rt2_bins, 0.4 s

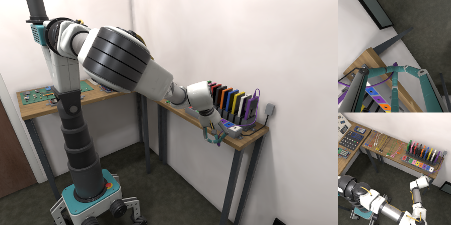R 441 -547 852, 47 -3 -88, -30 93 -20, 0, tips 0 -5 200, 3 4 200, -5 4 200. Base. Camera -181 -922 1358, 58 66 -47, 75 -66 0

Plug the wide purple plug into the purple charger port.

0 153 166 185 135 147 70 220 128 134 126 121 124 124 135 124 124 128 128 128
